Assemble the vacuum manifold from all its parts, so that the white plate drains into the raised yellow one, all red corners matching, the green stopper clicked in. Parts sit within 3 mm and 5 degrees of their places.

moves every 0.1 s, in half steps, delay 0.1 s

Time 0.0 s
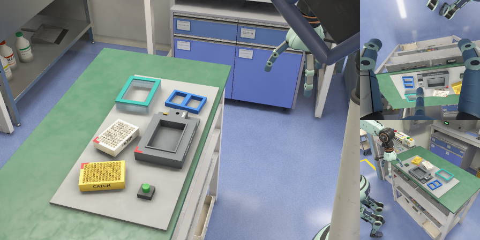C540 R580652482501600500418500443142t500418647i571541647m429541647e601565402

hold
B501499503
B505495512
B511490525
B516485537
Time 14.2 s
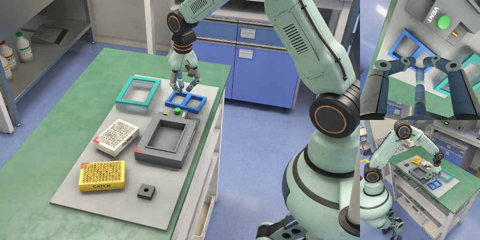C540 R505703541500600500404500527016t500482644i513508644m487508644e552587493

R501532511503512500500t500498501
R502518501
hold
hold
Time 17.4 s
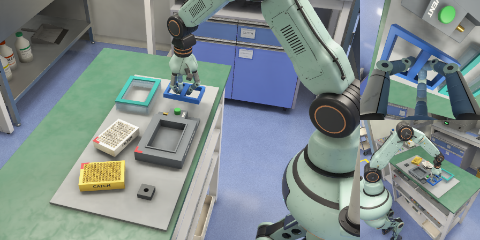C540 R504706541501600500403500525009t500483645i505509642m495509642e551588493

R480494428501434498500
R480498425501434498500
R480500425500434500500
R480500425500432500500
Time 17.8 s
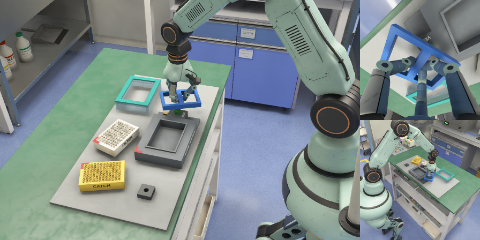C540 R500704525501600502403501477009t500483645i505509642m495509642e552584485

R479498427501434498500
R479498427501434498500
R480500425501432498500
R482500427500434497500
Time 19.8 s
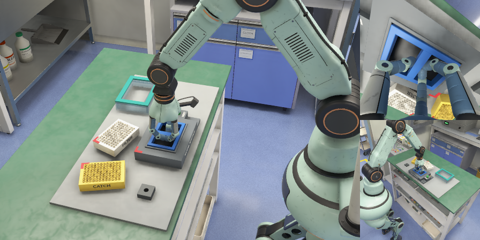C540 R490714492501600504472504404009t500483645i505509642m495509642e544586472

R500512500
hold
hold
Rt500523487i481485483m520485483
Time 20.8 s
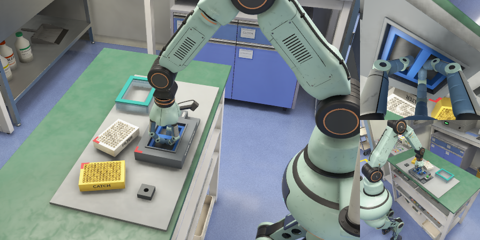C540 R490716492501600504472504404015t500479646i508511643m492511643e543587472

R500468500t500495501i512503503m487503503
R497450498500502500500t500485501i519508502m482508502
R491438493500508500500t500474500i526513501m475513501
R462454470499530502500t500468499i531517500m470517500
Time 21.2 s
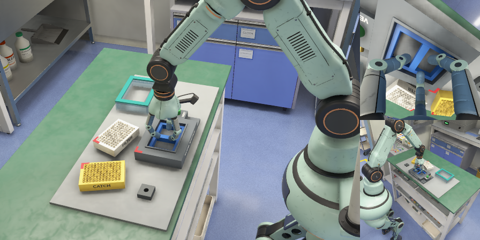C540 R490708491500600504471504404042t500470647i524515646m476515646e547583471

R434482445499552502500
R420498434497564500500
R420500431496566502500
R420500431498566503500t500498501
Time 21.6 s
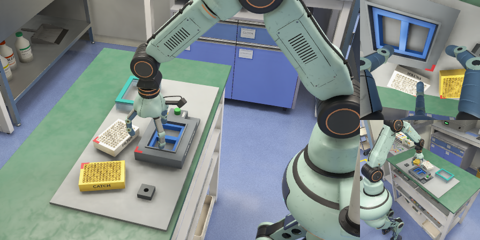C540 R478702482501600503441503419106t500439646i553531647m447531647e544585467

R421500432498566503500m499500500
R418502432498568503500
R421502435498564503500
R432506444496556502500
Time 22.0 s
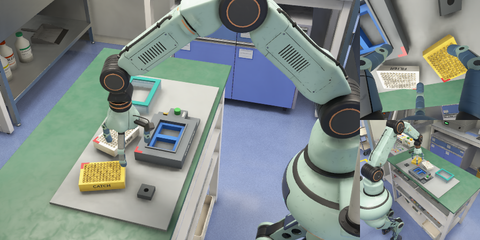C540 R460702467500600502409501458110t500436647i554531646m446532646e533594461

R445512454496548502500
R468522472499528502500
R489526491
R498516499
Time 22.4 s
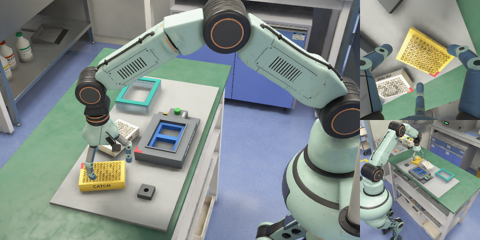C540 R448705457500600501400500491110t500436647i554531646m446531646e525603457

R502506501
hold
hold
R499516502
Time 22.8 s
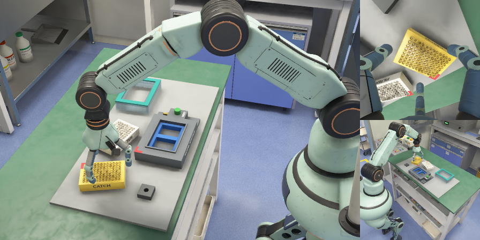C540 R448707456500600501400500491110t500436647i554531646m446531646e525603457

R499530502
R499534502
R500532503t500507499i494496500m506497500
R502526501t500513499i489493500m511494500
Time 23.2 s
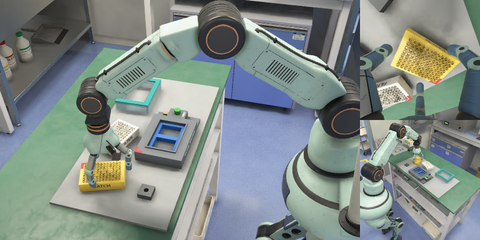C540 R448712457500600501400500491110t500436647i554531646m446531646e523606457

R500518500t500511500i489493500m511494500
R500512500t500500501i499500500m501499500
R500512500t500501501i492497501m507496501
Rt500507500i485493500m514492500
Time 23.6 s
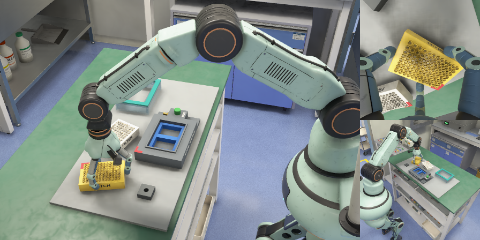C540 R448716457500600501400500491096t500444647i549528646m451528646e522608457

Rt500512499i480490498m519490498
hold
R500502500
R500498500
R500494500m519492499
R500486500
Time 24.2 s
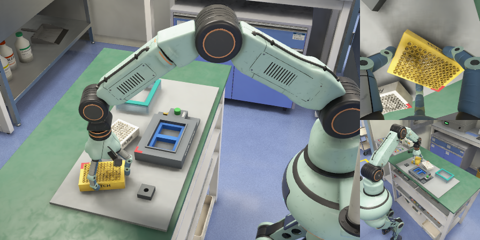C540 R448717457500600500400500491093t500445647i548526646m452526646e522608457

R500478500
R500476500
R500480500
R500488500
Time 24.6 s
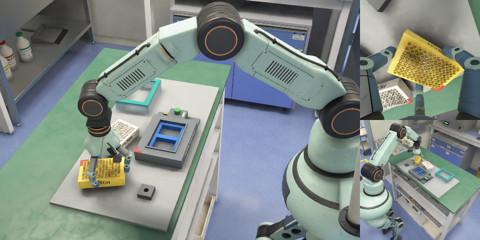C540 R448713457500600501400500491093t500445647i548526646m452526647e523606457

hold
hold
hold
R502484501
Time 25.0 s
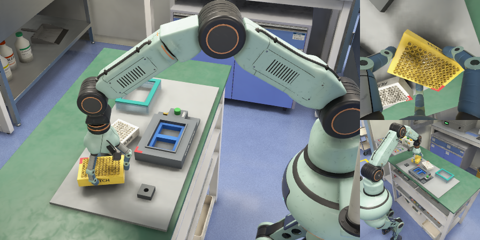C540 R448711457500600501400500491093t500445647i548526646m452526647e524605457

R506468505500496500500m519493498
R522454520500482500500
R541448538500468500500
R564464558500450500500
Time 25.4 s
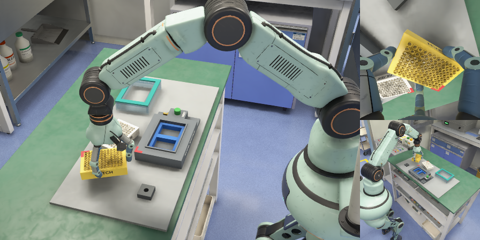C540 R452704460500600500402500481093t500445647i548526646m452527647e527601458

R579486571498438499500
R586496579498432499500
R587498580500430500500
R589500578501430498500
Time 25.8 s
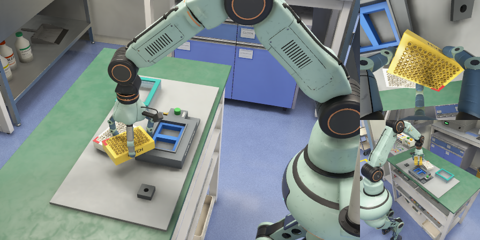C540 R469701475499600499421499439093t500445647i548526646m452527647e538589465

R587500577501430498500
R578500572500436500500
R567500561500446500500
R544506541503464500500
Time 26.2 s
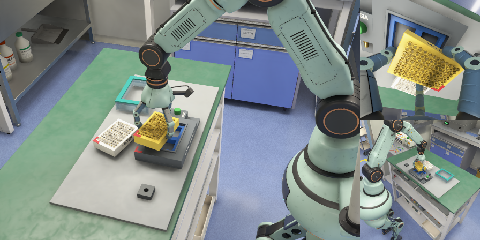C540 R487701492499600498459498409093t500445647i548526646m452527647e549582471

R525512523503480500500
R510510510501490498500
hold
hold
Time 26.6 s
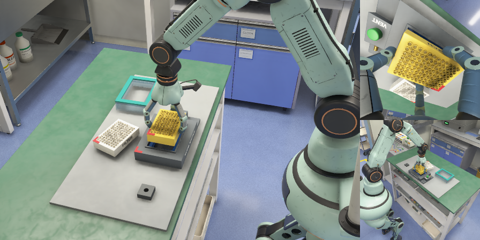C540 R492702496500600499473499404093t500445647i548526646m452527647e551581473

Ri481492499m520494498
R498502499
R498512499
R498520499
R498522499
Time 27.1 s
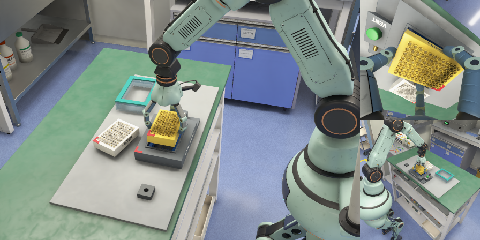C540 R492703496500600499473499404093t500445647i548527647m453528647e551581473

R498518499
R500514500
R500512500t500509500i479492498m519492498
R500514500
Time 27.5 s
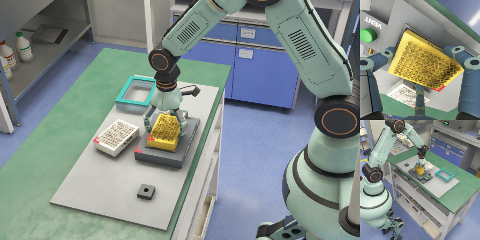C540 R492707496500600499473499404093t500445647i549526647m453528647e548583474

R500510500500500500500
R500504500
hold
hold
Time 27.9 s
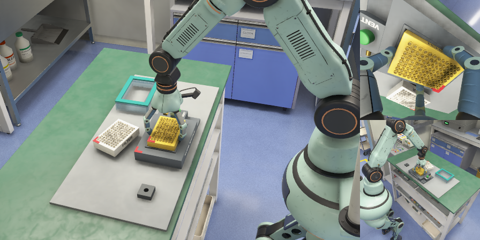C540 R492709496500600499473499404093t500445647i548526647m453527647e547584474

Rt500505500i489496500m509496500
R500500500t500501500i500500501m500500501
R500498500t500498500i502501500m498501500
R500496500t500496500i503502500m497502500
R500484500t500492500i506504500m494504500
R499468502t500498500i502502500m498502500
R492452517t500489500i510507500m490506500
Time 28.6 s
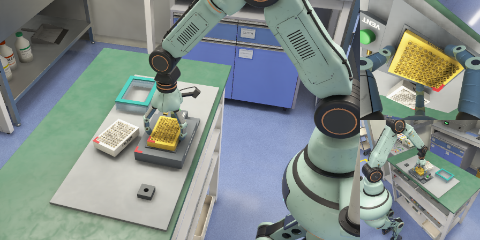C540 R492708496500600499473499404103t500440647i552529647m449529647e548583474

R484448539t500478500i517511500m482511500
R470466570500498500500t500482499
R457490596t500491499m491505499
R451500607
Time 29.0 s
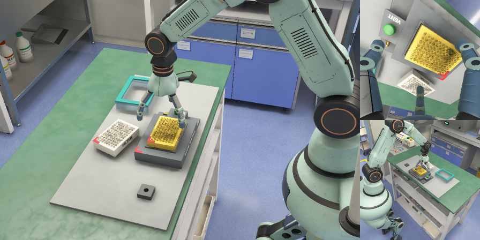C540 R488698504500600499473499404142t500420647i569539647m431540647e550582476

R452500608500498500500
R454500606503498500500
R452502608503498500500
R452502605502498501500
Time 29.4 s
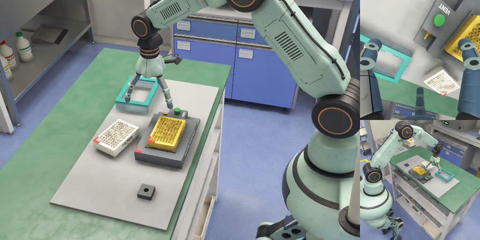C540 R478698528501600499474499403142t500418647i571541647m429541647e541594488

R452504605502498501500
R462516590
R468528572
R479534542503498502500
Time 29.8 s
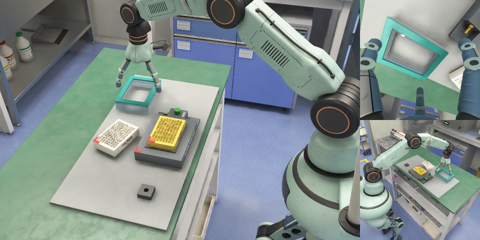C540 R468700550501600499476499403142t500418647i571541647m429541647e534612501

R492532517
R498518503502500501500
hold
hold
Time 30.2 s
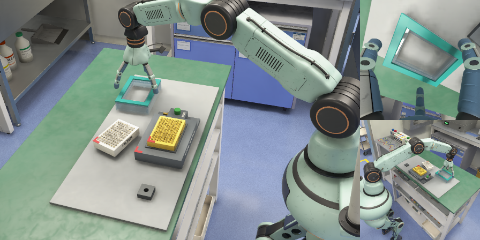C540 R465706556501600500477500403142t500418647i571541647m429541647e531620505

hold
R501512498
R500526500502502501500
R500532500
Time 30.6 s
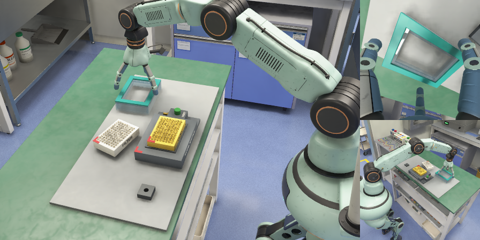C540 R465708556500600500476500403142t500418647i571541647m429541647e531620505

R500532500t500506500i495497500m505497500
R500526500t500512500i490494500m510494500
R500518500t500511500i491495500m509494500
R500512500t500503501i499500501m501499501
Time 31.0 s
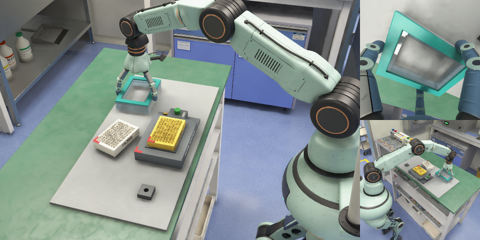C540 R465714556500600500476500403135t500425646i566538646m434538646e530622505

R500510500t500505503i489495505m511494505
R500508500t500512504i478488506m522488506
Rt500516504i473485505m528486505
Rt500516503
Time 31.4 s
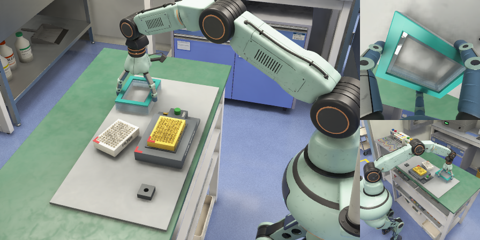C540 R465714556500600501476500403132t500427648i565536648m435536648e530623505

Ri474488504m526488504
R500502500
R500498500i473488504m526488504
R500490500
R500480500
R500474500
R500476500m527489504
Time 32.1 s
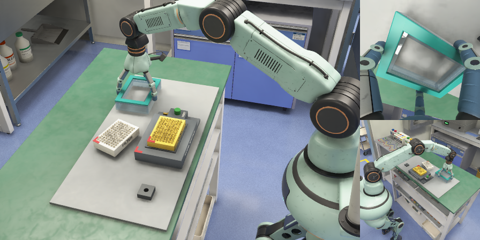C540 R465713556500600501476501403132t500428648i565536648m435536648e530622505

R500484500
hold
hold
hold
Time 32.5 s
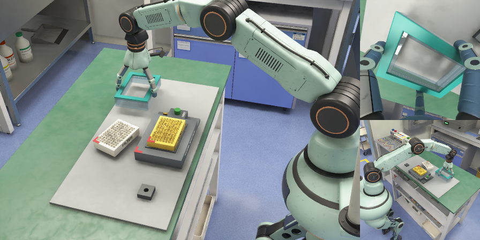C540 R465709556500600501476501403132t500428649i565536648m435537648e531621505

R501484498
R504466495m528490503
R508444483
R516434464i472489503
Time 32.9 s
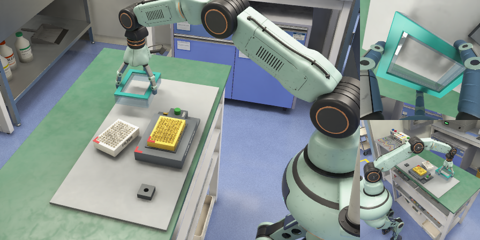C540 R466705555500600501476501403132t500428649i566536648m435537648e531619504

R528446436500502500500
R540466412
R545482398498502499500
R548492392
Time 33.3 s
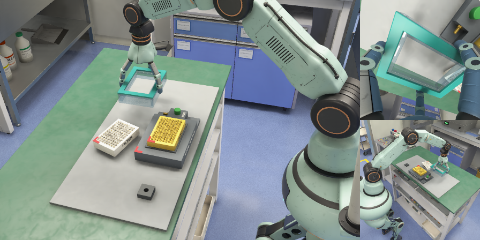C540 R473695540499600501474501403131t500428649i566537648m436537648e538602495

R548498392500502500500
R549498391t500514502i471489504
R549498393497502500500
R548498395
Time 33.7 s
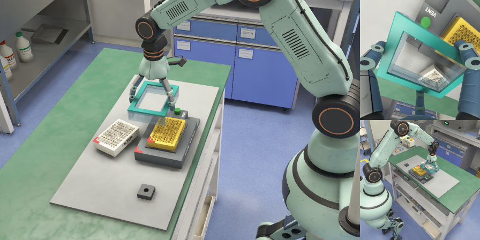C540 R483695516499600502473501404131t500428649i566537648m435537648e547586481

R543502404
R534508422498502499500
R518520455i471489504m529490503
R507526485
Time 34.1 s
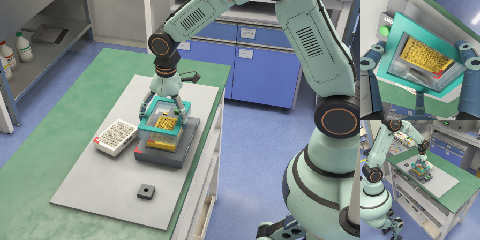C540 R492696497499600501472501404131t500428649i566537648m435537648e554579472

R500518500
hold
hold
hold
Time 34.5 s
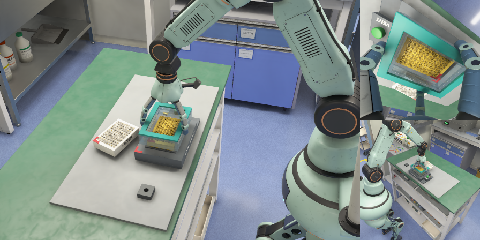C540 R492700496499600501472500404131t500429649i566537648m436538648e553579472

R502510501
R502522501t500512502i470490504m528490504
R500522500
R500516500
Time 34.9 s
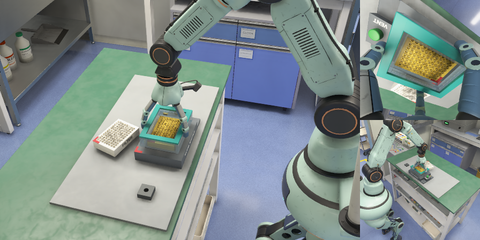C540 R492703496499600501472500404132t500429649i565538648m435538648e552580472

R500512500
R500506500m530490504
R500500500502500501500
hold
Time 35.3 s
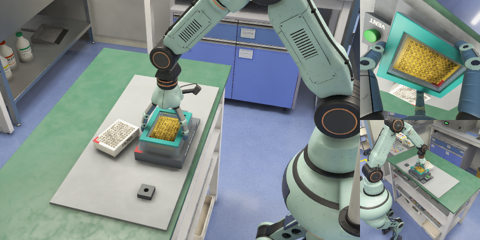C540 R492705496499600501472501404132t500429649i565538648m435538648e550582473

R500500500
hold
R500502500t500508501i478491504m521492503
R500500500t500503501i492497502m507498502
Rt500499500i501501500m499501500
R500498500t500497500i503502500m498502500
R500494500t500496501
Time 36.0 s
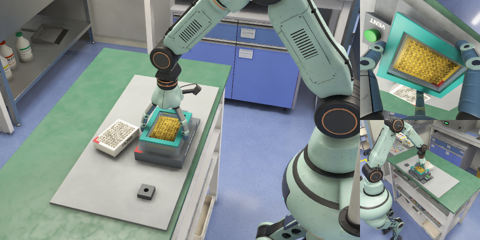C540 R492705496499600501472501404136t500427648i568539647m433539647e550582473

R500482500
R498470499t500502498i496498499m504498499
R490452500500502500500t500507497i491495499m508494499
R473442502500506500500t500507497i491495499m508495499
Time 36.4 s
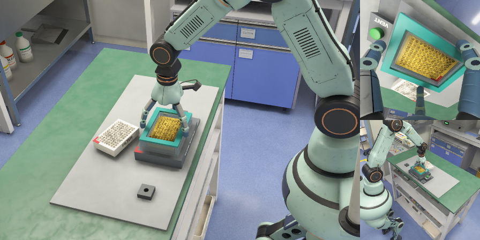C540 R492700496499600501472501404134t500426648i566538647m435538647e552580472

R438458504498512499500t500508499i491494500m508495500
R404484505498518499500t500507500i496498500m504498500
R387498504498522499500t500503500i499500500m501500500
R387502504498524499500t500499501i493496501m507496501
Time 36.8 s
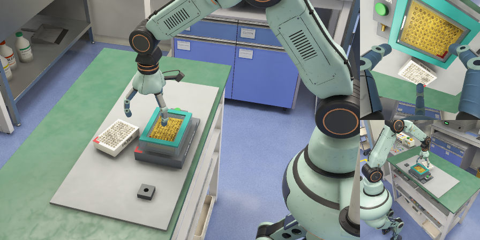C540 R476693497500600501462501408114t500436647i557533647m444533647e548583472

R394512505500522500500t500499500i498499500m502499500
R408524503499518502500t500502500i495497500m505497500
R439542503499512502500t500512500i487492500m513492500
R476556501t500503500i497498500m503498500
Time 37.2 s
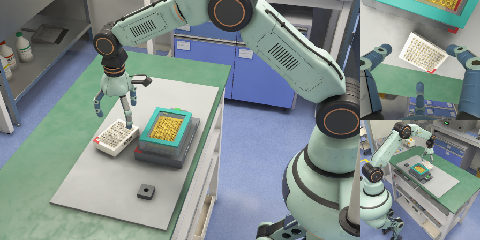C540 R454696498501600500448501415106t500437647i552530647m448530647e532598475

R494550501t500498500i505503500m495503500
R500538500m491505499
R500520500
Ri502501499
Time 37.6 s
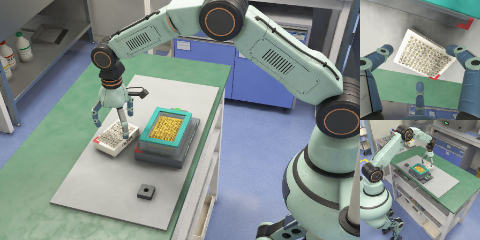C540 R453706498501600500447500415107t500438647i553531647m447531647e527605476

hold
hold
R500514500500502500500
R500528500
R500534500
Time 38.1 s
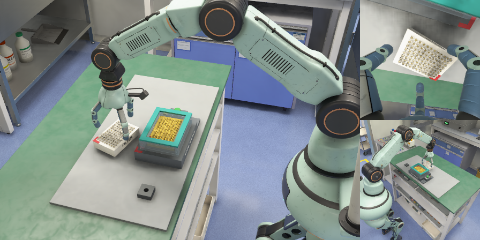C540 R453707498500600500447500415109t500437647i554531646m445532646e526605476

R500532500t500507499i494497500m506497500
R500524500t500513499i489494500m511494500
R500518500t500511500i489494500m511494500
R501514498t500496500i499499500m501499500
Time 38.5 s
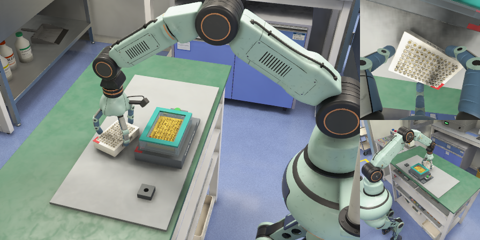C540 R453714498500600500446500416098t500444646i549529646m450529646e525608477

R501512498t500501501i492496501m507496501
R500510500t500508500i486492500m514493500
Rt500513500i482490499m519490499
Ri481491498
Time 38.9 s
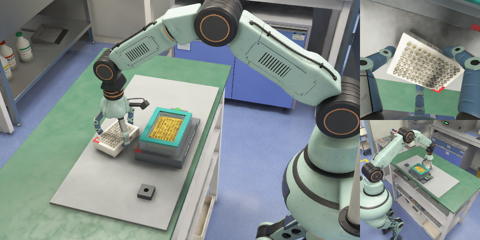C540 R453716498500600500446500416094t500444647i548526647m452527647e524609477

hold
R500500500
R500494500
R500486500
R500480500
R501478498
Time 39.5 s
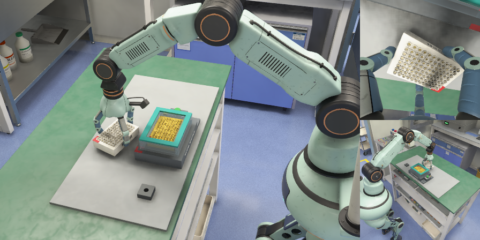C540 R453714498500600500446500416093t500444647i548526646m452526647e525608477

R500478500
R500486500
hold
hold
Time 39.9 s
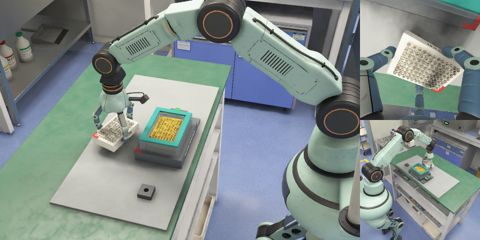C540 R453710498500600500446500416093t500444647i548526646m452526647e526606476

R500484500i482492498m519492498
R500464500
R500440500
R508424499500498500500
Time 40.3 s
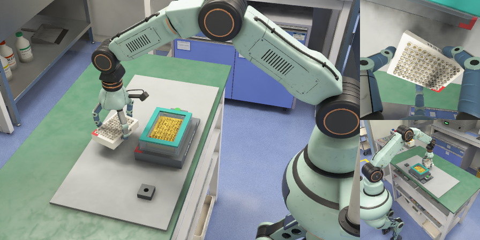C540 R453707498500600500446500416093t500445647i548526646m452526647e527605476

R545434498500490500500
R585456496500482500500
R612478494500478500500
R623492493501476498500
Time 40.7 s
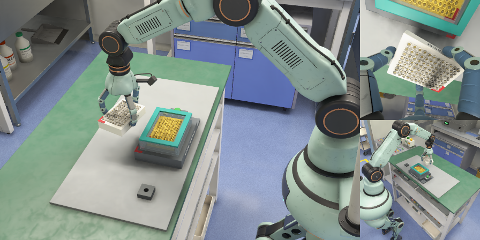C540 R462693498500600500453500412093t500445647i548526646m452526647e537593474

R617500494500476497500
R602502494500478497500
R568508498500486497500i481493498m519493498
R537514499500492497500
